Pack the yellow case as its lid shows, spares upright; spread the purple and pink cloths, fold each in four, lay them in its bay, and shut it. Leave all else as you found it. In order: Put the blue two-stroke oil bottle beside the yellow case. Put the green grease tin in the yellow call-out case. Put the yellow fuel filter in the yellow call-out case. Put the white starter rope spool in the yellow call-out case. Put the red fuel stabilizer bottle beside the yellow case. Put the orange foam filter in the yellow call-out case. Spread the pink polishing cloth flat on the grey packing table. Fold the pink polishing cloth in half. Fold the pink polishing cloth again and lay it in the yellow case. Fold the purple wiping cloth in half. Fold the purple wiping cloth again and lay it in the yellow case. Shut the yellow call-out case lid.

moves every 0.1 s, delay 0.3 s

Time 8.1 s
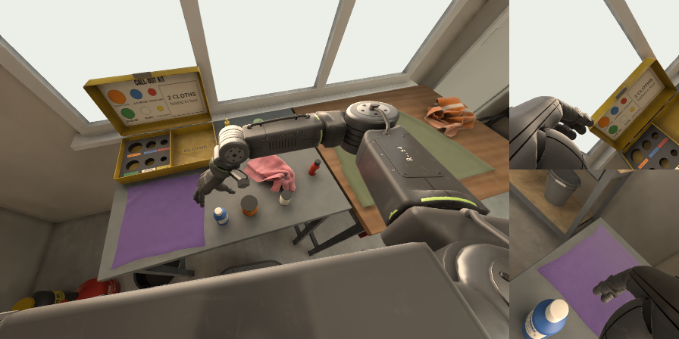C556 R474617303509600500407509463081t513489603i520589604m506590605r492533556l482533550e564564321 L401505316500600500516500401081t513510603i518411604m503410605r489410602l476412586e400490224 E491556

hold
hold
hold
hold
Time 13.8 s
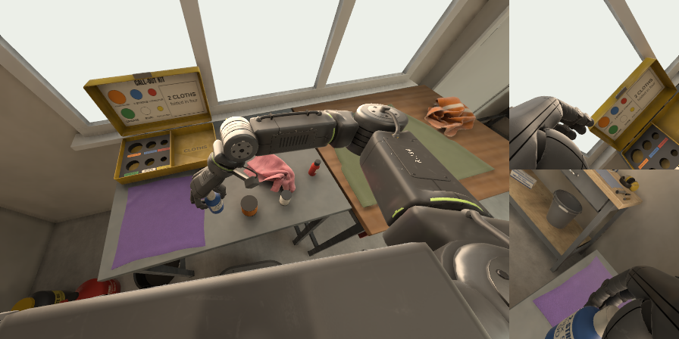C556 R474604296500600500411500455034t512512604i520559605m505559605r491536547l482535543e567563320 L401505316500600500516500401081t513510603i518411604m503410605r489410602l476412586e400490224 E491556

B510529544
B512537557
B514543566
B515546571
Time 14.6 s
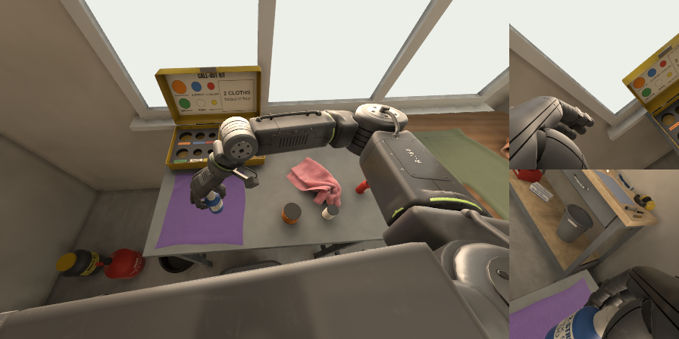C556 R474604296500600500411500455034t512512604i520559605m505559605r491536547l482535543e567563320 L401506316500600500516500401081t513510603i518411604m503410605r489410602l476412586e401490223 E491556

B509528544
B507519530
B504509514
hold
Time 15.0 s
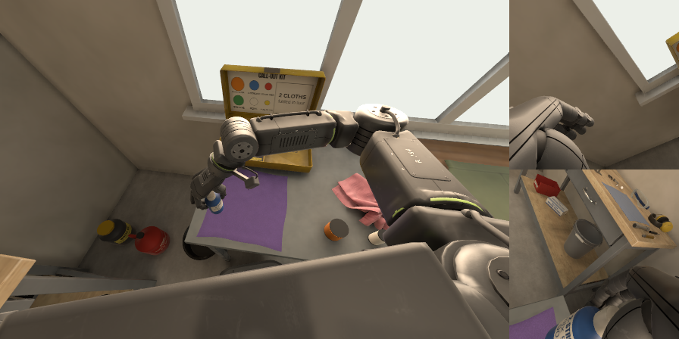C556 R475604296500600500411500455034t512512604i520559605m505559605r491536547l482535543e569563320 L401506316501600500516500401081t513510603i518411604m503410605r489410602l476412586e402490223 E491556

hold
hold
hold
hold
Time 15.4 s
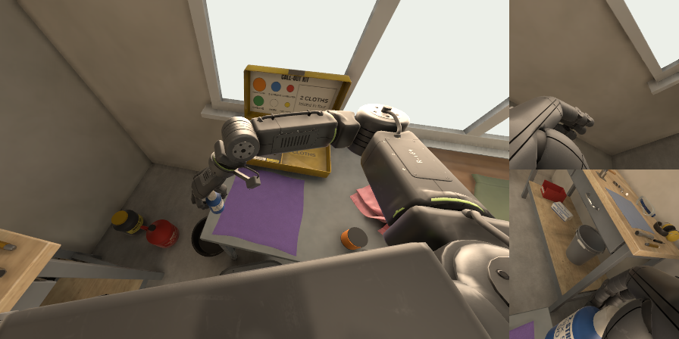C556 R475604296500600500411500455034t512512604i520559605m505559605r491536547l482535543e569563320 L402505316501600500516500401081t513510603i518411604m503410605r489410602l476412586e402489224 E492556

hold
hold
hold
hold
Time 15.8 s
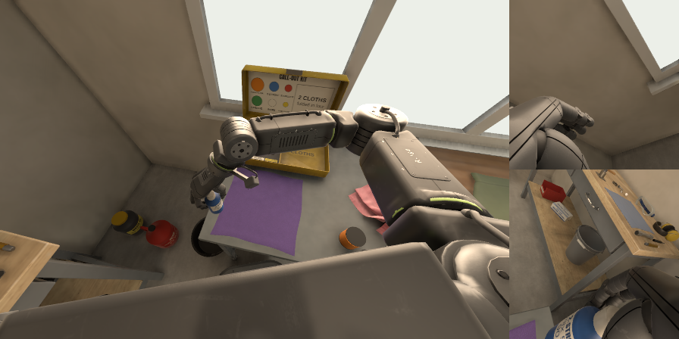C556 R474604296500600500411500455034t512512604i520559605m505559605r491536547l482535543e567563320 L400505316500600500516500401081t513510603i518411604m503410605r489410602l476412586e400490224 E491556

hold
hold
R504500508500505500500
R509501517500510500500
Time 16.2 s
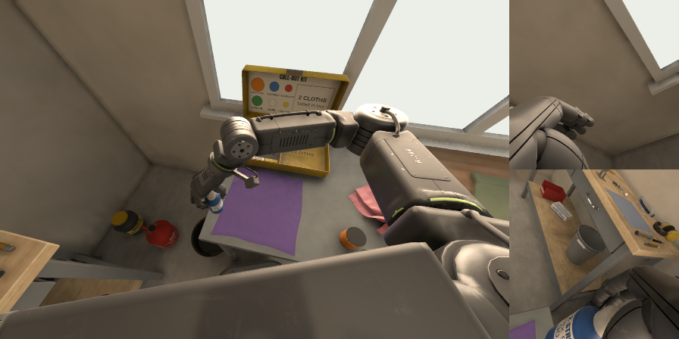C556 R474604296500600500411500455034t512512604i520559605m505559605r491536547l482535543e567563320 L401505316500600500516500401081t513510603i518411604m503410605r489410602l476412586e400490224 E491556

R514503529500516500500
R516504536500520500500
R518505540500523500500
R518504541501523500500
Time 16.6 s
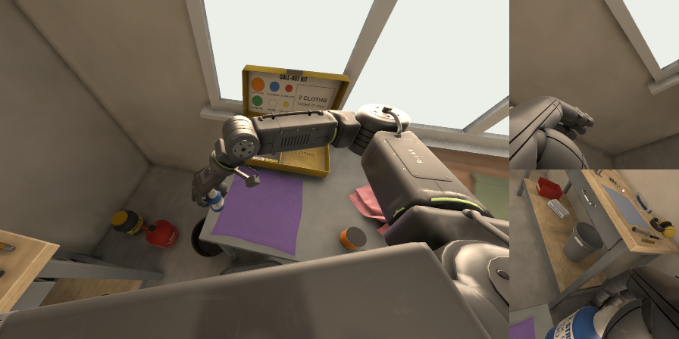C556 R475604299500600500409500460034t512512604i520559605m505559605r491536547l482535543e569563320 L401505316500600500516500401081t513510603i518411604m503410605r489410602l476412586e401490224 E491556

R518504542501523500500
R518504542501523500500
R518505542500524500500
R518505542500524500500
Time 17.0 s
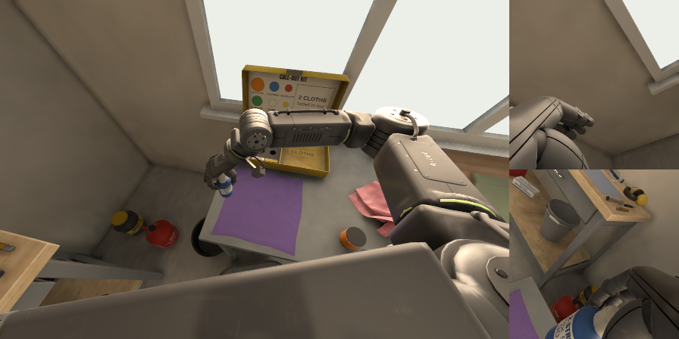C556 R481606312500600499401500484034t512512604i520559605m505559605r491536547l482535543e577564318 L401505316500600500516500401081t513510603i518411604m503410605r489410602l476412586e400490224 E491556

R518505541500524500500e511497496
R518504541501523500500
R518504541501523500500
R518504541501523500500
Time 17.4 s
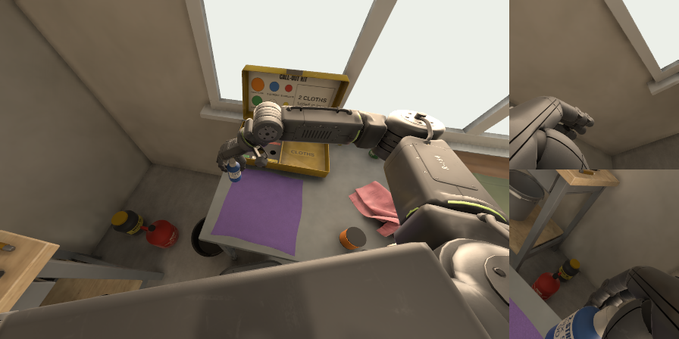C556 R486608327500600499401500512034t512512604i520559605m505559605r491536547l482535543e583564316 L401505316500600500516500401081t513510603i518411604m503410605r489410602l476412586e400490224 E491556

R518505542501524500500
R517504542501524500500
R517504542501524500500
R517504541501523500500
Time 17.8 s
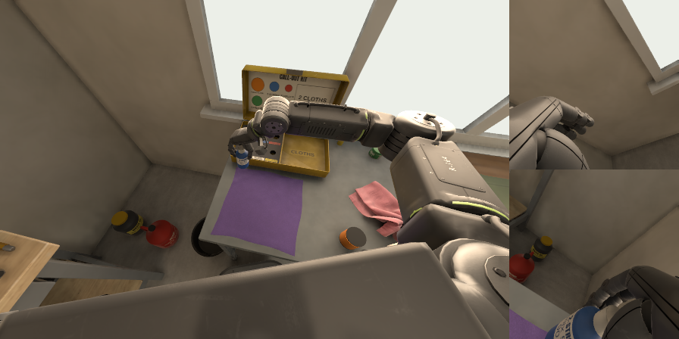C556 R492609341500600499408500538034t512512604i520559605m505559605r491536547l482535543e586563315 L401505316500600500516500401081t513510603i518411604m503410605r489410602l476412586e400490224 E491556

R518504541501523500500
R518505541500523500500t501524495i498488497m501490496r500501500
R517505541500524500500
R517505541501524500500e488500505
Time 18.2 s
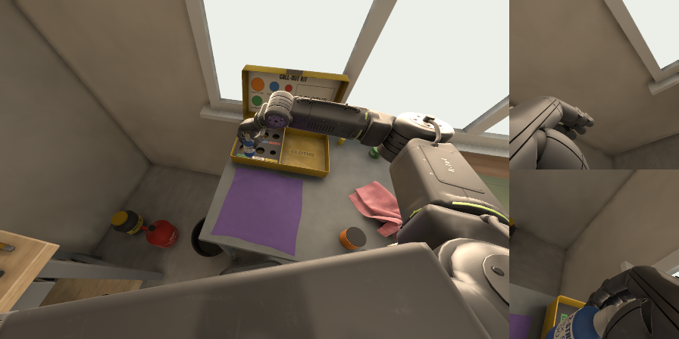C556 R498611356500600500422500563034t512512604i520559605m505559605r491536547l482535543e586564314 L401505316500600500516500401081t513510603i518411604m503410605r489410602l476412586e400490224 E491556

R517504541501524500500e486499506
R517504541501523500500
R516506540501522500500
R515509538501521500500t504524495
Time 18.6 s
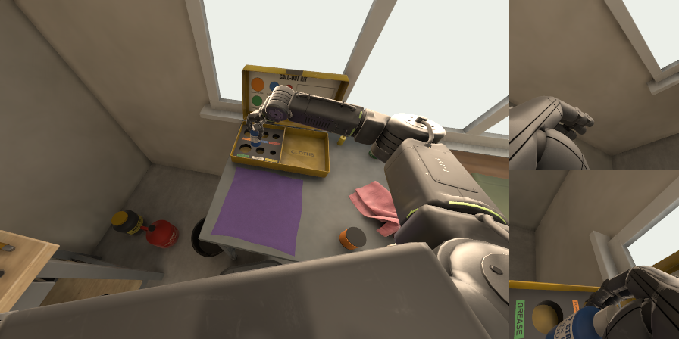C556 R503613371500600499443500582034t511512604i520559605m506559605r491536547l482535543e583565315 L401505316500600500516500401081t513510603i518411604m503410605r489410602l476412586e400490223 E491556

R515514535501520500500
R513518531500518500500
R509522522500513500500
R505522512501508499500
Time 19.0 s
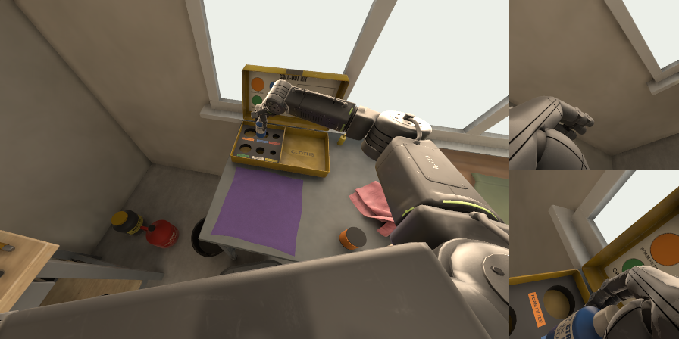C556 R509616385499600500466500594034t511512604i520559605m506559605r491536547l482535543e577566317 L401505316500600500516500401081t513510603i518411604m503410605r489410602l476412586e400490223 E491556

R502516504
hold
hold
hold
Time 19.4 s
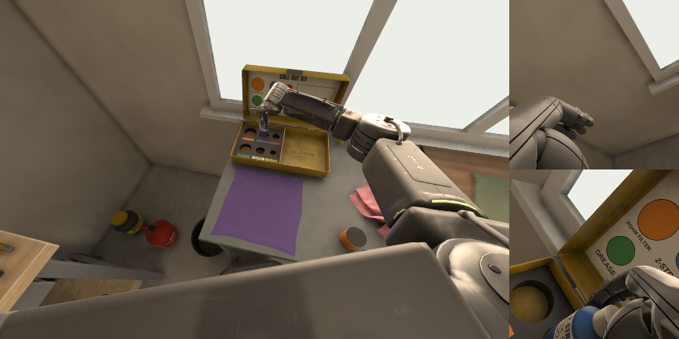C556 R512623394499600500483500599034t512512604i520559605m506559605r491536547l482535543e570569318 L401505316500600500516500401081t513510603i518411604m503410605r489410602l476412586e400490223 E491556

hold
hold
R500498499
R499498499
hold
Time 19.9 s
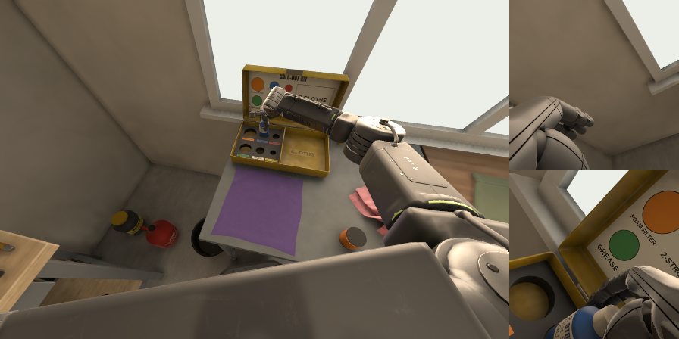C556 R512625395500600500484500599034t512512604i520559605m506559605r491536547l482535543e570570318 L401505316500600500516500401081t513510603i518411604m503410605r489410602l476412586e400490223 E491556

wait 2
R501499499
R502501500500500501500
R503503501499500501500
R503505501
R503505501499500501500
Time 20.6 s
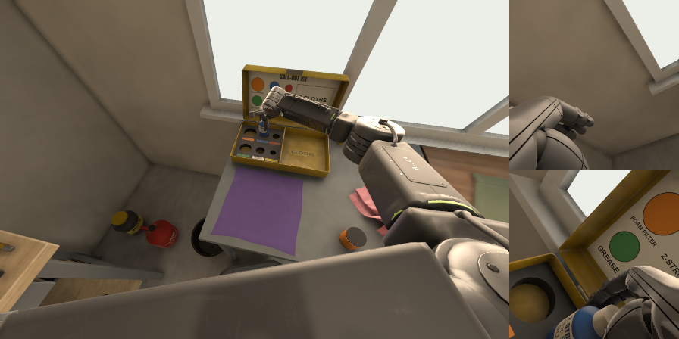C556 R512625395500600500484500599034t512512604i520559605m506559605r491536547l482535543e569570318 L401505316500600500516500401081t513510603i518411604m503410605r489410602l476412586e400490223 E491556

R503506501
R502506500500500501500
R501506499
R501506499
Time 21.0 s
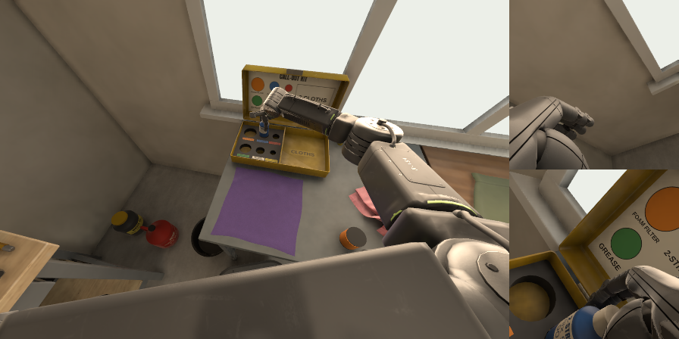C556 R513626395499600499484501599034t512512604i520559605m506559605r491536547l482535543e569570318 L401505316500600500516500401081t513510603i518411604m503410605r489410602l476412586e400490223 E491556

R501506499
R501506499
R501506499
R501506499
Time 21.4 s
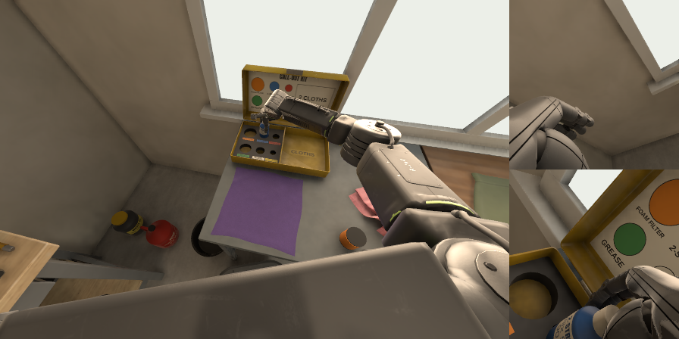C556 R513629396498600499484501599034t512512604i520559605m506559605r491536547l482535543e568572318 L401505316500600500516500401081t513510603i518411604m503410605r489410602l476412586e400490223 E491556

R501505499t504524495
hold
R500501498
hold
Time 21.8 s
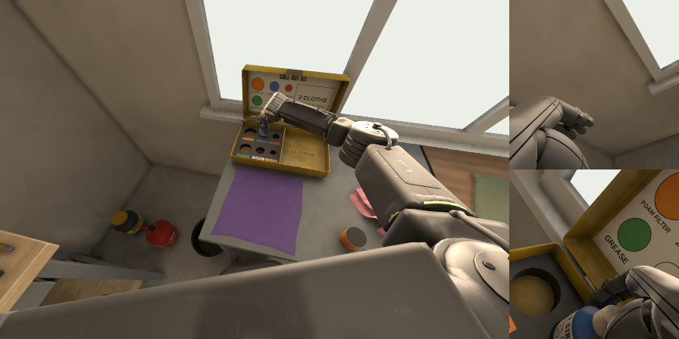C556 R513631396499600499484501599034t512512604i520559605m506559605r491536547l482535543e568573317 L401505316500600500516500401081t513510603i518411604m503410605r489410602l476412586e400490223 E491556

hold
hold
hold
hold
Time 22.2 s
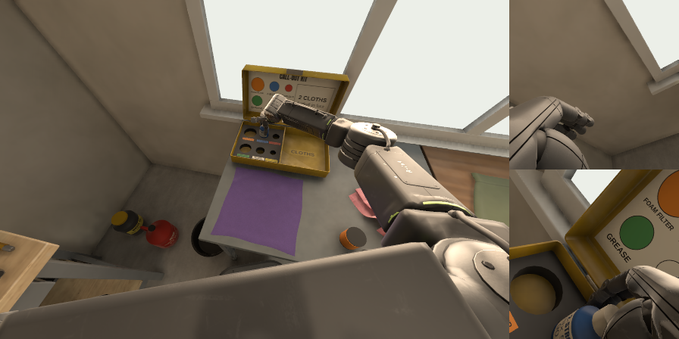C556 R513632396498600499484500599034t514512605i520559605m506559605r491536547l482535543e567573317 L401505316500600500516500401081t513510603i518411604m503410605r489410602l476412586e400490223 E491556

R501498499t501514498i499493498m499494498
Rt500501500i500499500m500499500
R501497499t500499500i500501500m500501500
Rt500499500i500501500m501502500
R501498499t500499500i500502500m500502500
Rt500498500i500502500m500502500
Rt500494500i500510500m500509500r500500501l500500501
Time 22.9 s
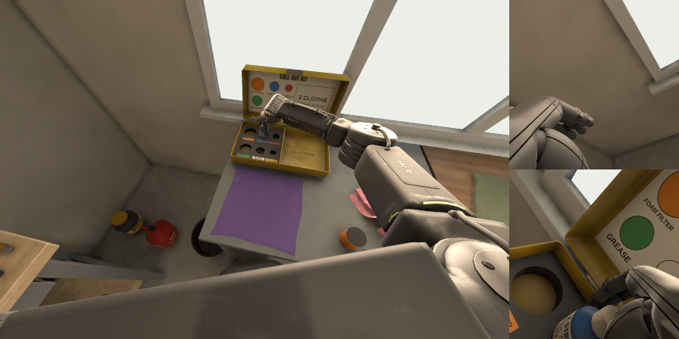C556 R513632395499600499484501599038t514510605i520560605m506560605r491536547l482535543e567573317 L401505316500600500516500401081t513510603i518411604m503410605r489410602l476412586e400490223 E491556

Ri500511500m500511500r500498505l500500503
Rt499498500r500499503l500499503
Rt499501500m499504500r500499505l501498504
R501492499t499497500i500505500m499506500r500499504l500499503e501493502
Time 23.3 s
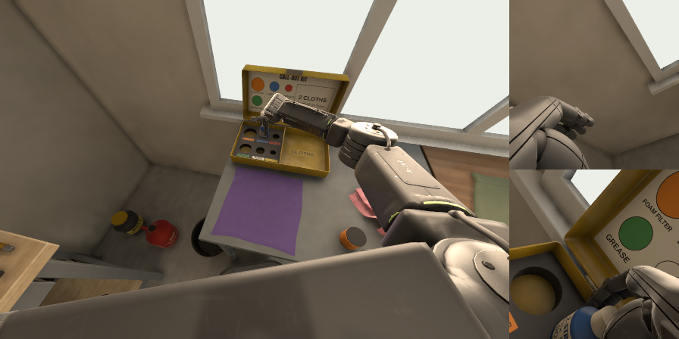C556 R513632396499600499484500599045t513507605i520565606m506564605r491536547l482535543e568573317 L401505316500600500516500401081t513510603i518411604m503410605r489410602l476412586e400490223 E491556

R503478498t500491500i500510500m500511500r500499504l500500501
R512466497t500490500i500510500m500511500r500500502l500500501
R526461494i500507500
R541465490r500500501
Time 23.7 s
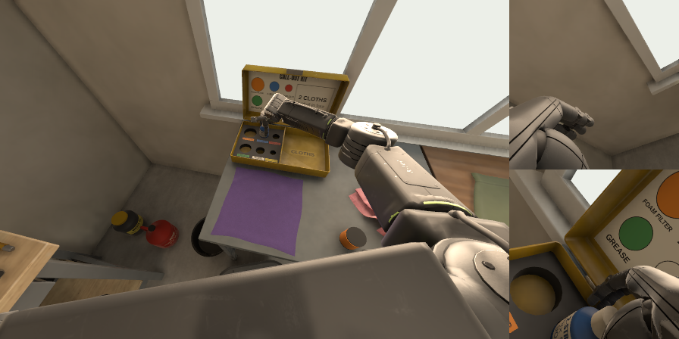C556 R513631395498600499484501599057t513504605i520574606m505574605r491534553l482533548e568573317 L401505316500600500516500401081t513510603i518411604m503410605r489410602l476412586e400490223 E491556

R554474487l501500501
R562483486
R566491486e550491477
R567496485e547491475
